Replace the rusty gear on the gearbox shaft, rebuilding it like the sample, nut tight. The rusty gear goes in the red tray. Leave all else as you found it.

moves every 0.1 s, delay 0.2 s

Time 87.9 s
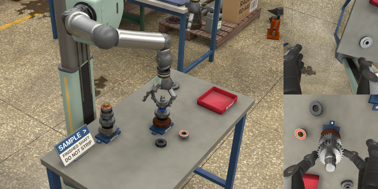C534 R526767633500600500410499543054t500462644i523584642m500534646r477588640e463670605 L576737783500600500457500410126t500576645i523426647m500426647r477426647e532657841

R496459506500501500500e495471510
R495472511499503500500e498486505
R492496520500505500500r500498501
R489518528500507500500r500497501
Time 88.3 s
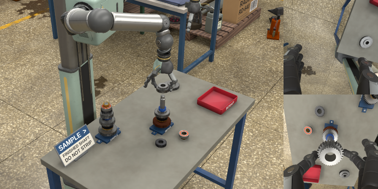C534 R526747634500600500410500543054t500462645i523578645m500534646r477584643e459655608 L576737783500600500457500410126t500576645i523426647m500426647r477426647e532657841

R487532531500507500500
R487538532500507500500
R487541532501507500500r500497501
R488541530501507500500
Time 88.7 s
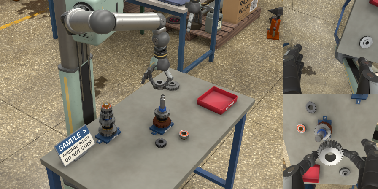C534 R522753645500600499414500551054t500462645i523577645m500534646r477581644e462658608 L576737783500600500457500410126t500576645i523426647m500426647r477426647e532657841

R487541530500507500500e522523507
R487541531500507500500e525524512
R488541530500507500500e524527512
R488543529501507500500e522531512
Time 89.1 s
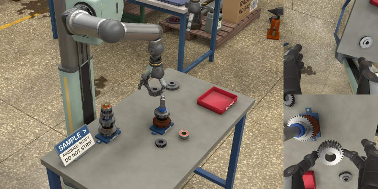C534 R517771658500600500420500560054t500462645i523577645m500534646r477578645e471669610 L576737783500600500457500410126t500576645i523426647m500426647r477426647e532657841

R489542528501506500500e521533514
R489541525500506499500e520533516
R492533517500504499500e514525511
R495524510501502500500
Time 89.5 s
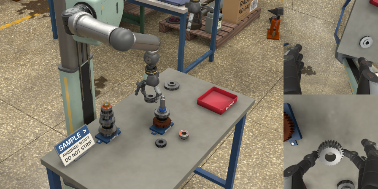C534 R513791671499600500427499568054t500462645i523577645m500534646r477578645e481681616 L576737783500600500457500410126t500576645i523426647m500426647r477426647e532657841

R497514504
R498506501
R499503499
R499502499
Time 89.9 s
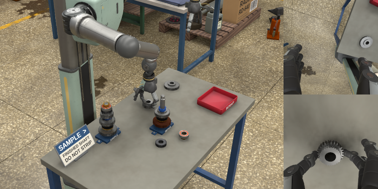C534 R510803676500600500430500571054t500462645i523577645m500534646r477578645e485691620 L576737783500600500457500410126t500576645i523426647m500426647r477426647e532657841

hold
hold
hold
R498499500t500515497m500477494
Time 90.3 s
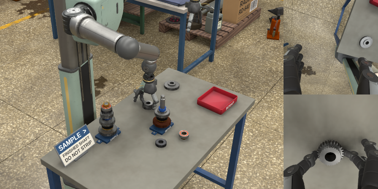C534 R511804676500600500430499571054t500462645i523577645m500534646r477578645e485692620 L576737783500600500457500410126t500576645i523426647m500426647r477426647e532657841

Rt500499500m500499500
R499499500500499500500m500501500
R499498500
R499497500t500500499
R499497499500501499500t500499500m500500499
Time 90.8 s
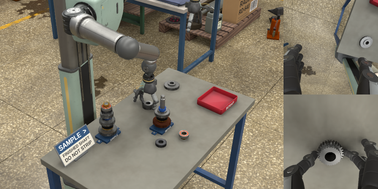C534 R510804676500600500429499571058t500460645i523577645m500536647r477578645e485692620 L576737783500600500457500410126t500576645i523426647m500426647r477426647e532657841

Rt500495500i500502499m500504500r500502499
Rt500490501i500512494m500509500r500512494
Ri500517491m500510500r500517491
Rt500495500m500506500r500516490
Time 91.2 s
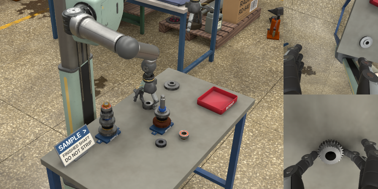C534 R511804676500600500430500571062t500458644i523578645m500539646r477579644e485691620 L576737783500600500457500410126t500576645i523426647m500426647r477426647e532657841

R498499500t500495500i500513491m500507500r500512491
R498494500t500493500i500510492m500508500r500505496
R499486500t500492500m500509500
R499473499
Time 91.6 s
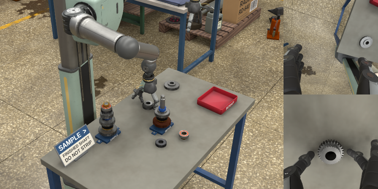C534 R510804676500600500430500571078t500451645i523594636m500547647r477595636e485691620 L576737783500600500457500410126t500576645i523426647m500426647r477426647e532657841

R499462499i500502498r500504496
R500453498500501500500r500504496e493467495
R500450495501501499500i500501499e487465492
R502450489502503498500e479468487
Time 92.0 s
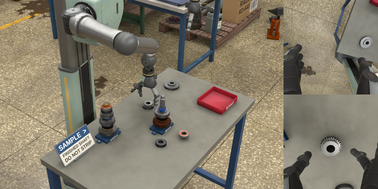C534 R511793676501600500430500571093t500444645i523602630m500555647r477599633e483684618 L576737783500600500457500410126t500576645i523426647m500426647r477426647e532657841

R503450483504505496500e468472480
R506454476506506494500
R508458470507508492500
R509466466507509490500
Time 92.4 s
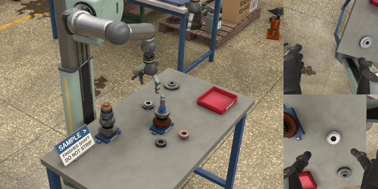C534 R512768671506600505434500575094t500443645i523602629m500555647r477598633e468668609 L576737783500600499457500410126t500576645i523426647m500426647r477426647e532657841

R510471463508510489500
R510478462508511488500
R511484462507511487500
R512492463507511487500
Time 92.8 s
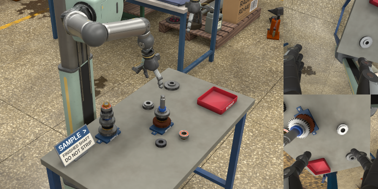C534 R517755658519597513443500582094t500443645i523602629m500555647r477598633e451667600 L576737783500600499457500410126t500576645i523426647m500426647r477426647e532657841

R511500463506511488500
R510516466505510488500
R508531472504508489500e475522497
R504542482503506493500
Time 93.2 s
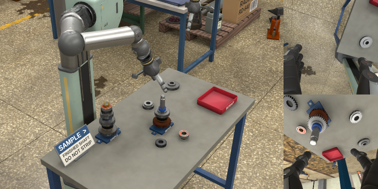C534 R523752640542589519460500592094t500443645i523602629m500555647r477598633e426678593 L576737783500600499457500410126t500576645i523426647m500426647r477426647e532657841

R502547491501503496500
R500548498500501498500
R499543501
R499530502
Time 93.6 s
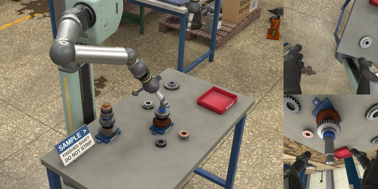C534 R525768633551584518466500594094t500443645i523602629m500555647r477598633e423684593 L576737783500600500457500410126t500576645i523426647m500426647r477426647e532657841

R498519501
R499508500
hold
R499499501
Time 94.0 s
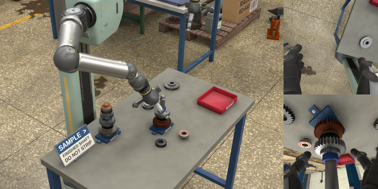C534 R525783632551584518466500594094t500443645i523602629m500555647r477598633e425690593 L576737783500600500457500410126t500576645i523426647m500426647r477426647e532657841

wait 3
R499499501
hold
R500499501
hold
hold
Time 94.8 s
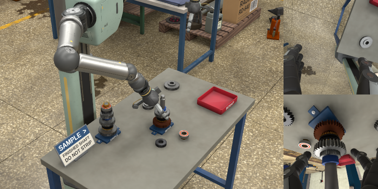C534 R526783633551584518466500594094t500443645i523602629m500555647r477598633e426690593 L576737783500600500457500410126t500576645i523426647m500426647r477426647e532657841

hold
R498500500t500504500m500497500
R498501500t500505500m500495500
Re504496500
R499500500500499500500m500495500
Rt500502500m500495500
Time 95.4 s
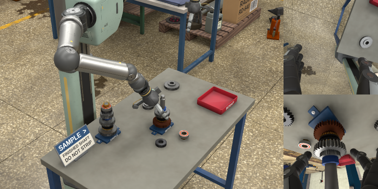C534 R525783633551584518466500594090t500445645i523602629m500553647r477598633e426690593 L576737783500600500457500410126t500576645i523426647m500426647r477426647e532657841

Rm500495500
Rt500503500m500495500
Rt500503500m500495500
Rt500504500m500495500
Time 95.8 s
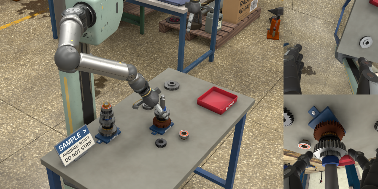C534 R525784633551584519465500594081t500448645i523602629m500547647r477598633e426689593 L576737783500600500457500410126t500576645i523426647m500426647r477426647e532657841

Rt500504500m500495500
Rt500504500m500495500
Rm500501500
R499499501500501500500t500505500i500499501m500490499
Rt500518498i500495504m500471494r500502499
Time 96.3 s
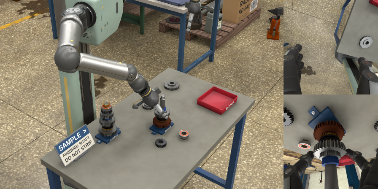C534 R525784633551584519465500594073t500452645i523602629m500543647r477598633e426689593 L576737783500600500457500410126t500576645i523426647m500426647r477426647e532657841

Rt500530495i500494505m500454486r500499501
Rt500534493i500494505m500452483r500495504
Rt500536492i500494505m500451481r500493505
Ri500494505r500493505
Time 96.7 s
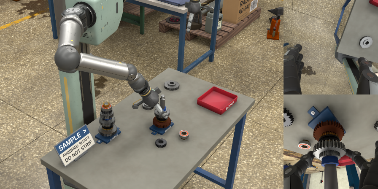C534 R525784633551584518466500594069t500453645i523598633m500539646r477598633e426689593 L576737783500600500457500410126t500576645i523426647m500426647r477426647e532657841

Rt500536492i500507494r500507494
Ri500509492r500511491
Rr500511491
hold
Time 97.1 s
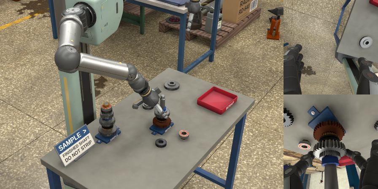C534 R525784633551584518466500594068t500454645i523599632m500539646r477598633e426689593 L576737783500600500457500410126t500576645i523426647m500426647r477426647e532657841

hold
hold
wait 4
R499492500
R499484500
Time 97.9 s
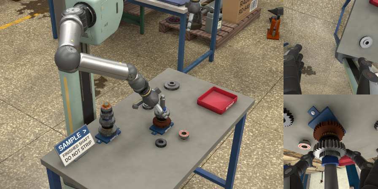C534 R525784633551584518466500594068t500454645i523603628m500539646r477604628e426689593 L576737783500600500457500410126t500576645i523426647m500426647r477426647e532657841

R500470500
R499458500
R498448500
R499444500
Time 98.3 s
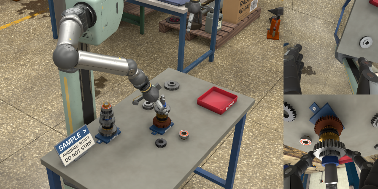C534 R526776633551584518466500594068t500454645i523603628m500540646r477604628e425687593 L576737783500600500457500410126t500576645i523426647m500426647r477426647e532657841

R499447499
R498453498
R496467492e492489501
R492484484e487494501
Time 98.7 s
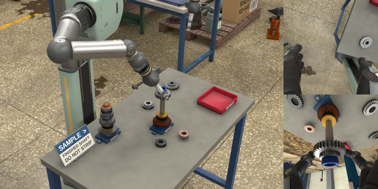C534 R525754632551584518466500594068t500454645i523603628m500540646r477604628e420681593 L576737783500600500457500410126t500576645i523426647m500426647r477426647e532657841

R487505474
R484521466
R483532462
R483535462
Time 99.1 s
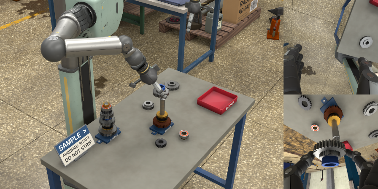C534 R521752622551584519466500594068t500454645i523603628m500540646r477604628e411681593 L576737783500600500457500410126t500576645i523426647m500426647r477426647e532657841

R483535465
R484536465
R484536465
R483536465
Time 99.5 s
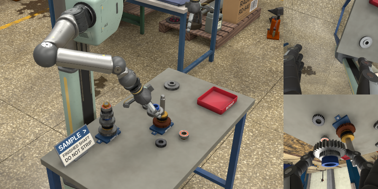C534 R515767608551584519466499594068t500454645i523603628m500540646r477604628e406685594 L576737782500600500457500410126t500576645i523426647m500426647r477426647e532657841

R484536466
R484538467
R486540470e513506497
R488539476e516506498
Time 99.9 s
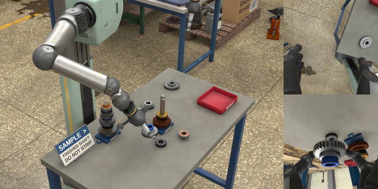C534 R508784592551584519466499594068t500454645i523603628m500539646r477604628e405689594 L576737782500600500457500410126t500576645i523426647m500426647r477426647e532657841

R492531484
R494524493
R497514498
R499506500
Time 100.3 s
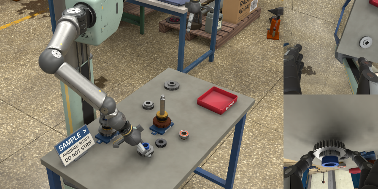C534 R504801582551584519466499594068t500454645i523603628m500539646r477604628e410692593 L576737782500600500457500410126t500576645i523426647m500426647r477426647e532657841

R500501501
R499500501500501500500
hold
R498499501
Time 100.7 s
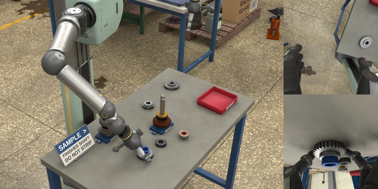C534 R504805582551584519466500594068t500454645i523603628m500540646r477604628e413694593 L576737782500600500457500410126t500576645i523426647m500426647r477426647e532657841

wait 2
R499500501t500519498m500473494
R499500501500499500500t500501500m500500501
Rt500499500m500500501
R499499501500499500500m500501500
R499499501500500500500t500499500
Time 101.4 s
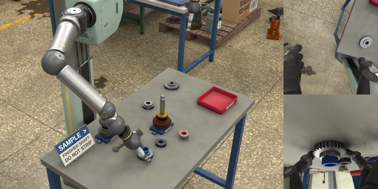C534 R504805582551584519466500594070t500453645i523603628m500541646r477604628e413694593 L576737783500600500457500410126t500576645i523426647m500426647r477426647e532657841

R499498501500501500500
Rt500496500m500504500
Rt500492500m500511500
Rt500491500i500500501r500499501
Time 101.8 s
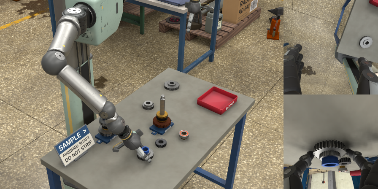C534 R504805582551584519466500594074t500451645i523603628m500542647r477604628e413694593 L576737782500600500457500410126t500576645i523426647m500426647r477426647e532657841

Rt500495500m500507500
Rt500499500m500502500
R499498501t500502500
R499492501
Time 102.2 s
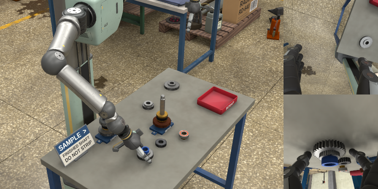C534 R504804582551584519466500594091t500444645i523603628m500552647r477603629e413694593 L576737783500600500457500410126t500576645i523426647m500426647r477426647e532657841

R500484501
R501470503
R502459506
R505453513
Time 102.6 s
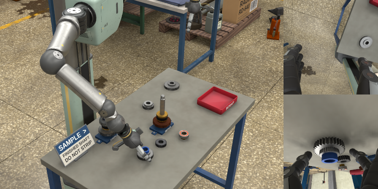C534 R504800582551584519466500594089t500446645i523603629m500552647r477603629e409692593 L576737782500600500457500410126t500576645i523426647m500426647r477426647e532657841

R509452522
R513458532
R516467540
R518478545
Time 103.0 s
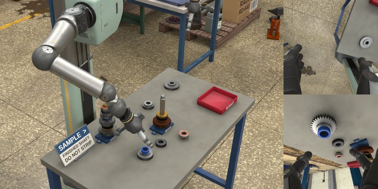C534 R506783587552584518467500594089t500446645i523603629m500552647r477603629e403689594 L576737783500600500457500410126t500576645i523426647m500426647r477426647e532657841

R520486548
R520494551
R521500551
R519509548
